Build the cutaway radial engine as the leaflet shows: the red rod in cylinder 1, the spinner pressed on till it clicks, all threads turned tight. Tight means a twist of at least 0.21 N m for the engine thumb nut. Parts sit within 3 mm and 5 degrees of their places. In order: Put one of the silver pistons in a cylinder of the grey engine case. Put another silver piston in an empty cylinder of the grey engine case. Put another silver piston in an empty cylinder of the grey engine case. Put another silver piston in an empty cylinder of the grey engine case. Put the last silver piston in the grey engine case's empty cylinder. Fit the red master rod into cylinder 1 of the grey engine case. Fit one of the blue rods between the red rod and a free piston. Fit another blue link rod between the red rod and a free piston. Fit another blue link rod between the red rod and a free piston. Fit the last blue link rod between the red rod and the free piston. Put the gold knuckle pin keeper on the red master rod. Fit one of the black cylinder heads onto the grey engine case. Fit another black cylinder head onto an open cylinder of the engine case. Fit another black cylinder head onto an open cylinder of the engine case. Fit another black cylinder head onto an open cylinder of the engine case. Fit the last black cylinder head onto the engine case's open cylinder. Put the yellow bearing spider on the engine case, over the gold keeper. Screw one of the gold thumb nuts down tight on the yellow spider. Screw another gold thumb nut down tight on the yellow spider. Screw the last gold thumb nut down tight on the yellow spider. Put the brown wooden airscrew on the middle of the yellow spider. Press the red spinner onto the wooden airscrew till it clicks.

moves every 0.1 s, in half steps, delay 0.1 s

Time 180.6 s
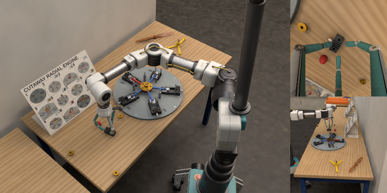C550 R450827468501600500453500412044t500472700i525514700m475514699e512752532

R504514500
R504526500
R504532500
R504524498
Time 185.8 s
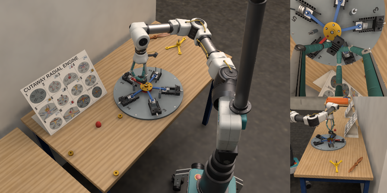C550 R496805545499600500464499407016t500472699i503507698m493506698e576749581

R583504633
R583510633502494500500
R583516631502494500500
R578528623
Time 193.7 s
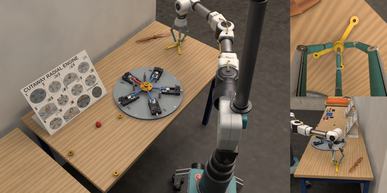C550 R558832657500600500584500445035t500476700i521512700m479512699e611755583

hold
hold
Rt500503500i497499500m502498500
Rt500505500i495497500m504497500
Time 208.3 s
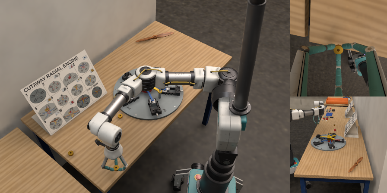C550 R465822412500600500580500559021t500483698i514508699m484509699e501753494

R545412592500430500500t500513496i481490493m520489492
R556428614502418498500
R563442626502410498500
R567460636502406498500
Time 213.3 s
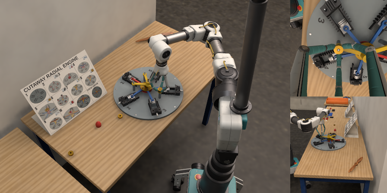C550 R521818531500600500458500591021t500483698i515509699m486509698e591756584

R502500498500660500500i478491491m518487492
R502500498500660500500
R502500498500660500500
R504500498500660500500i480490492
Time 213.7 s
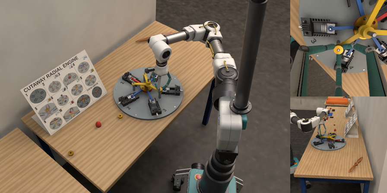C550 R521818531500600500543500590021t500483698i514510699m486509698e591756584

R504500498500660500500
R502500498500660500500e504496500
R502500496500660500500
R502500496500660500500
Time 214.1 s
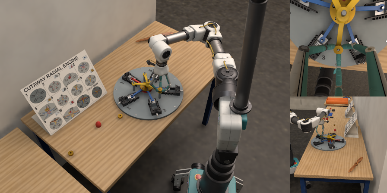C550 R521818531500600500597500526021t500483698i514509699m486509698e591756584

R502500496500660500500
R502500498500660500500i481489492
R502500498500660500500
R500500498500660500500
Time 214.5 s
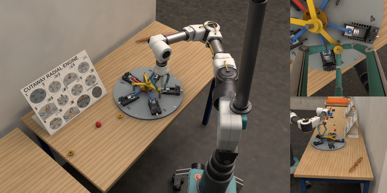C550 R521818531500600500588500452021t500483698i514509699m486509698e591756584

R500500498500660500500
R500500498500660500500e508494502
R500500498500660502500
R500500498500660502500
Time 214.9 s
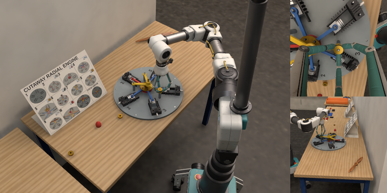C550 R521818531500600500509500400021t500483698i514509699m486509698e591756584

R502500498500652500500t500510497i485492494m514490494
R502500498500610500500t500503499i495497498m505496498
Rt500499500i501500500m499500500
R502500498500516500500t500499500i501501500m499500500
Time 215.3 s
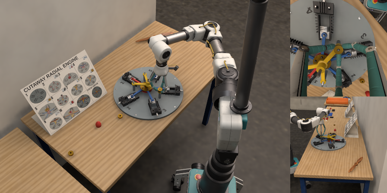C550 R521818531500600500445500417023t500482698i516509699m485510698e591756584

R502500498500488500500t500498500i501501500m498500500
R502498498500456500500t500498500i501501500m498500500
R502498498500428500500t500497500i502502500m497501500
R502496498500396500500t500498500
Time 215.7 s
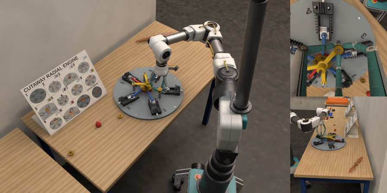C550 R521818531500600500459500409028t500479698i518511699m482511698e591756584

R500496498500372500500t500497500i503502500m498501500
R500496498500356500500t500497501i503501500m498501501
R500498498502350500500m498501501
R502498498502348500500e506494502
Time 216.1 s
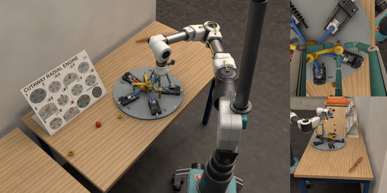C550 R521818531500600500531500405035t500476699i521512699m479512699e591756584

R502498498502346502500
R502498496500346500500
R502498496500346500500m499500500
R502498498500348500500t500499500
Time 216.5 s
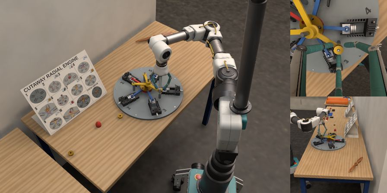C550 R521818531500600500592500460036t500475699i521512699m479512699e591756584

R502498498500348500500
R502496498500348500500
R502496498502346500500
R500498498502346500500
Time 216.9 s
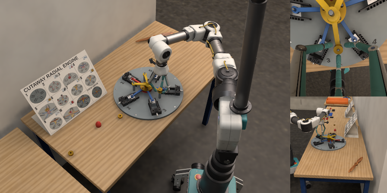C550 R521818531500600500591500541037t500475699i521512699m478512699e591756584

R500498498500346500500
R502498496500346500500e506494500
R502498496500348500500
R502496496500348500500
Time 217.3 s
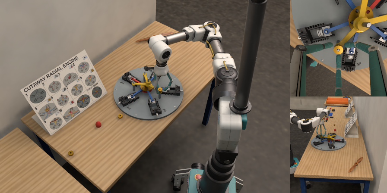C550 R521818531500600500529500596037t500475699i521512699m478512699e591756584

R502498498500348500500
R502498498500346500500
R502498498500346500500
R502496498500346500500
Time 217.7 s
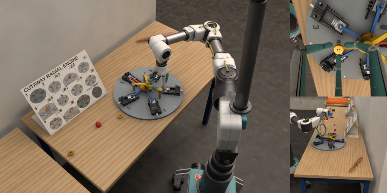C550 R521818531500600500448500586037t500475699i521512699m478512699e591756584

R502496498502346500500t500502500i498499500m502499500
R500498498502348500500i497498499m504498499
R500498498502354500500t500508498i490494497m511494497e506496502
R500498498500394500500t500501500i499499500m502499500
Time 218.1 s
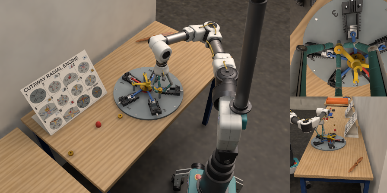C550 R521818531500600500402500519028t500478699i517510698m483510698e591756584

R502496498500440500500t500506498i493496498m507496498
R502496496500476500500t500497502i504502502m496504502
Rt500498501i505502502m495504501
R502498496t500496501i506502502
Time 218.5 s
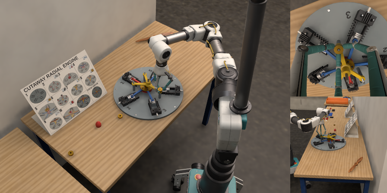C550 R521818531500600500400500492030t500478699i519511699m481511699e591756584

R502498498t500499500i502500500m499501500
Ri499500500
Rt500504500i495497499m504497500
R502496498500502500500t500505500m504497500
R502494498500512500500t500505500i495497500m504497500
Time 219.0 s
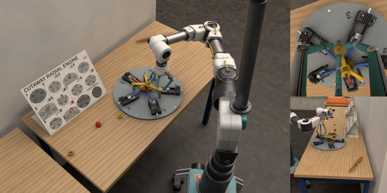C550 R521818531500600500400500492029t500480699i518510699m482511700e591756584

R502494498500530500500t500502499i496498499m504498499
R502496498500562500500t500506498i490494497m510495497
R502498498500602500500t500511496i483491494m516491494
R502498498500632500500t500513496i481491493m517489493
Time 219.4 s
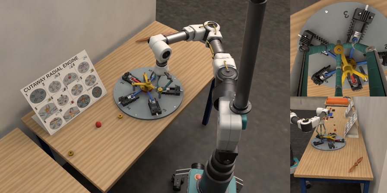C550 R521818531500600500401500512023t500483699i517508699m485510699e591756584

R502496496500650500500m515489494
R502496496500656500500t500509497i485494494m511492495
R500496498500658502500
R500496498500658502500e510494502
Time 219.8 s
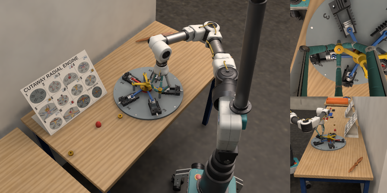C550 R521818531501600500440500580021t500483698i516508699m485509699e591756584

R500496498500658502500i485494495m511492496
R502496498500658500500
R502496498500660500500t500510497i484494495m513492495
R502496498500660500500t500509497i486495495m512493495
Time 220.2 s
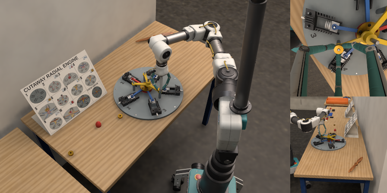C550 R521818531500600500511500599022t500483698i516508699m485508699e591756584

R502496498500660500500
R502496498500658500500t500510497i485494495m513493495
R502496498500658500500i486494495m512493495
R502496498500658500500t500511497i484493495m514492495
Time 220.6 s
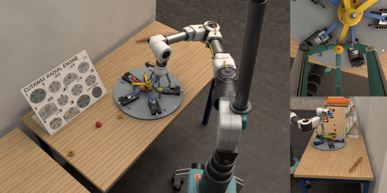C550 R521818531500600500589500546022t500483698i515508699m485508699e591756584

R502496500500658500500t500513496i482492493m516491494e510494502
R502496500500658500500t500514495i480491492m518489492
R502496498500660500500t500513496i482492493m516491494
R502496498500660500500t500514495i481490492m519490492
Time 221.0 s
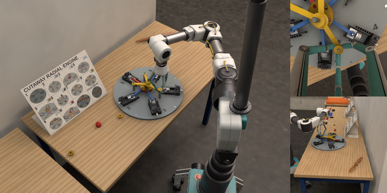C550 R521818531500600500592500462021t500483698i515508699m484508699e591756584

R502496498500660500500
R504496498500658500500t500513496
R504496498500658500500t500508498i487493495m513493495
R504496498500658500500
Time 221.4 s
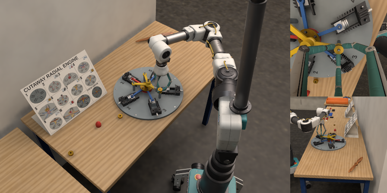C550 R521818531500600500530500405021t500484698i515508699m485508699e591756584

R502496498500658500500t500510497i484492494m515492494e506494502
R502496498500632500500t500505498i492496497m508496497
R502496498500586500500t500500499i499500500m500499500
R502496498500538500500t500499500i501500500m499500500
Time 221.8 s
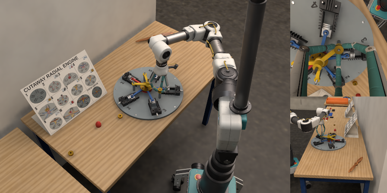C550 R521818531500600500452500413022t500483698i516509699m485509699e591755584

R502496498500502500500t500498500i501501500m498500500
R502498496500472500500t500498501i501501500m498501500
R502498496500442500500t500497500i501501500m498501500
R502498496500410500500i502501500m497502500
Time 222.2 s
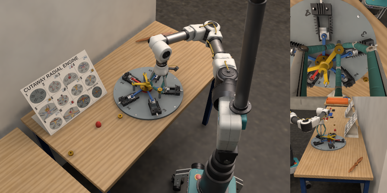C550 R521818531500600500450500414027t500481698i518510699m482510699e591755584

R502496498500382500500t500497500i503502500
R502496498502362500500t500497501i503502500m498502500
R502498498502352500500t500497501
R502498498502348500500i501501500
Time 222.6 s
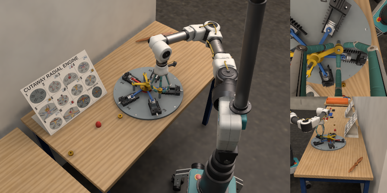C550 R521818531500600500511500401034t500477699i521512699m479512699e591756584

R500498498500348500500
R500498498500348500500
R502498496500348500500t500499500e506494500
R502498496502346500500
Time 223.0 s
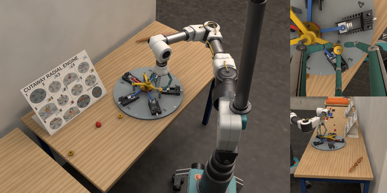C550 R521818531500600500581500441036t500476699i521512699m479512699e591756584

R502496496502346500500
R502496498500346500500
R502498498500348500500
R502498498500348500500
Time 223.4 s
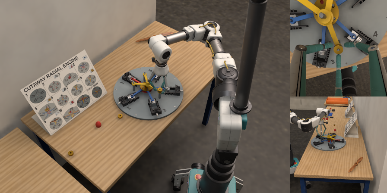C550 R521818531500600500599500511037t500475699i521512699m479512699e591756584

R502498498500348500500
R502498498500346500500
R500496498500346500500
R500496498500346500500
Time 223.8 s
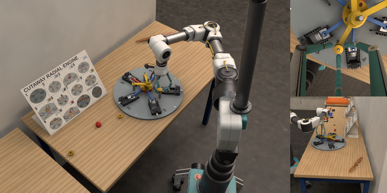C550 R521818531500600500558500582037t500475699i521512699m479512699e591756584

R502496498500348500500e506494500
R502498498500348500500
R502498496500346502500
R502498496500346500500
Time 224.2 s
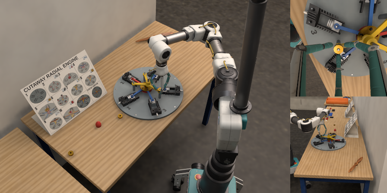C550 R521818531500600500468500595037t500475699i521512699m479512699e591756584

R502498498500346500500
R500498498502348500500i498499500m501499500
R500496498500348500500t500505499i493496498m507496498
R502498498500372500500t500501500i498499500m501499500
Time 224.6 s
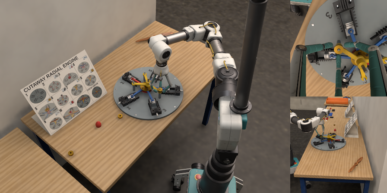C550 R521818531500600500408500539035t500475699i520512699m479512699e591756584

R502496498500416500500t500503499i496498499m504498499
R502498498t500500501i502501501m497502501
Rt500500501m498501501
hold
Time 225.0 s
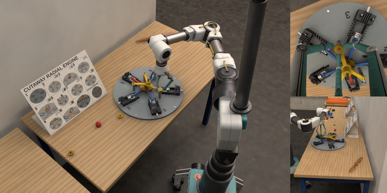C550 R521818531500600500400500493030t500478699i518510699m482510699e591756584

hold
R502496496t500503500i498499500m502499500
R500496496500504500500t500505500i496498500m504498500
R500496496500520500500t500505500m504498500
R500496496500544500500t500503499i496498499m504498499
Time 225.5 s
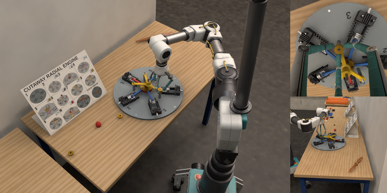C550 R521818531500600500400500493026t500481700i517510699m483510699e591757584

R502498498500582500500t500509497i489494496m511494496e506494500
R502498498500618500500t500515495i481490493m517489493
R502498498500642500500t500516494i479490492m519487492
R502496498500654500500
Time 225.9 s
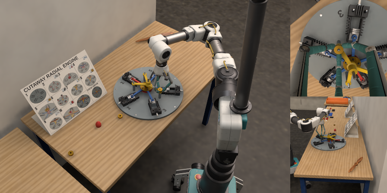C550 R521818531500600500407500538021t500483699i516507699m486510699e591756584

R502496498500658500500i479492492
R502496498500658500500
R502496498500658500500m517486492
R502496498500658500500
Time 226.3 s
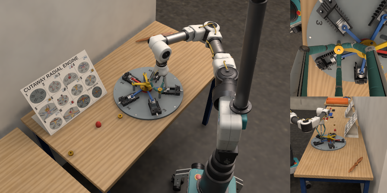C550 R521818531500600500468500595021t500484698i515507699m486510699e591756584

R502496498500660500500e508494502
R502496498500660500500i478493492
R502496498500660500500
R502496498500658500500
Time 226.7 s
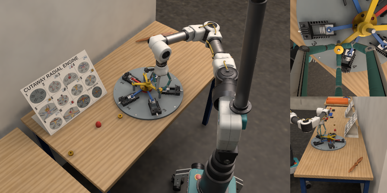C550 R521818531500600500552500585021t500483698i515508699m485509699e591756584

R504496498500658500500
R504496498500658500500
R504496496500658500500
R502496496500660500500
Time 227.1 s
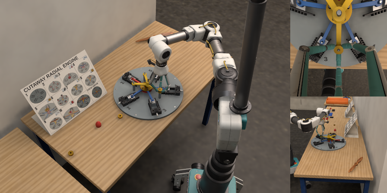C550 R521818531500600500597500526021t500483698i515508699m485509699e591756584

R502496496500660500500e506494502
R502496496500658500500
R502496496500658500500
R502496496500658500500
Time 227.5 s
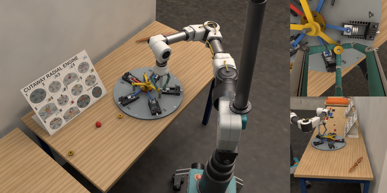C550 R521818531500600500575500434021t500483698i514508699m485509699e591756584

R502496496500660500500
R502496496500660500500
R500496496500658500500t500514496i479494492
R500496496500650500500t500511497i484495495m514490495
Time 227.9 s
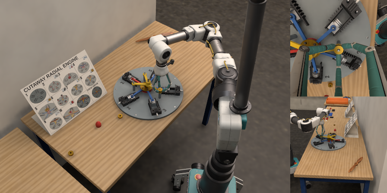C550 R521818531500600500497500400021t500483698i514508699m485509699e591756584

R500496498500610500500t500504499i495498498m505497498
Rt500499500i501500500m500501500
R500496498500516502500i501501500m499501500
R502498498500488500500t500498500i501501500m498500500
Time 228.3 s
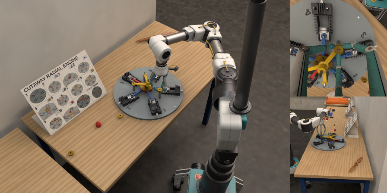C550 R521818531500600500443500418024t500482699i517508699m484510699e591756584

R502498496500456500500t500498500i501502500m497500500
R502498498500428500500t500496500i502503500m496501500
R502498498500394500500t500497500i503503500m497502500e508494500
R502496498502372500500t500497500i503502500m498502500
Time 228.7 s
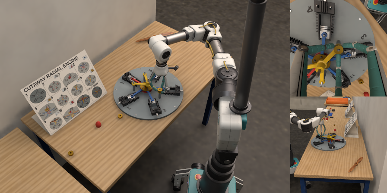C550 R521818531500600500465500406031t500478699i518511699m481511699e591756584

R502496498502356500500m499501500
R502498496502350500500i502501500m499501500
R502498498500348500500t500499500
R502498498500348500500
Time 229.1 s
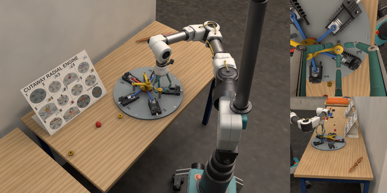C550 R521818531500600500541500409036t500476699i521512699m479512699e591756584

R502496498500346500500
R500498498500346500500
R500498496500346500500
R500498498500348500500e508494502
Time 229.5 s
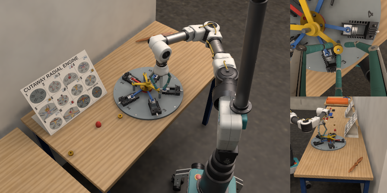C550 R521818531500600500595500470037t500475699i522513699m479512699e591756584

R502496498500348502500
R502496498500348502500
R502498496500346500500
R502498496502346500500
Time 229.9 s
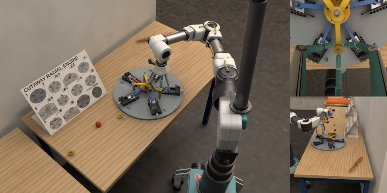C550 R521818531500600500591500541037t500475699i522513699m479512699e591756584

R502498498502346500500
R502498498502346500500
R502496498500348500500
R502498498500348500500
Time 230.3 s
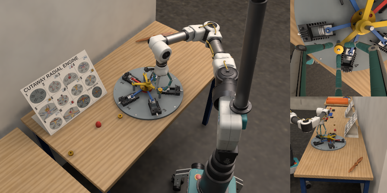C550 R521818531500600500530500596037t500475699i522513699m479512699e591756584

R500498498500348500500
R502498498500346500500e506494500
R502498498500346500500
R502496496500346500500t500501500i498499500m501499500
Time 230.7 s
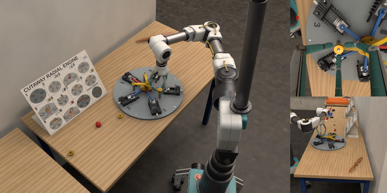C550 R521819531500600500440500580037t500475699i522513699m479512699e591756584

R502496498500348500500i497498500m503498500
R502498498502354500500t500507498i490494497m509494497
R502498498502394500500t500500501i499500500m501500500
R500498498502438500500t500505499i493496498m507496498
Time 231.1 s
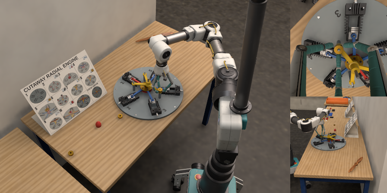C550 R521818531500600500402500519029t500478698i518510699m482510698e591756584

R502496496500476500500t500498502i504501502m497503502
Rt500499501i504501502
Rt500497501i505502502m495503502
Ri502501500m498501500
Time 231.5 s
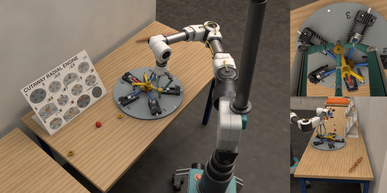C550 R521818531500600500400500492031t500478700i520511700m481511700e591756584

Rt500506500i494497500m505497500
R502498498t500505500i494497499m505497500
R502498498500512500500t500505500m505497500
R502498498500530500500t500505499i493496498m506496498
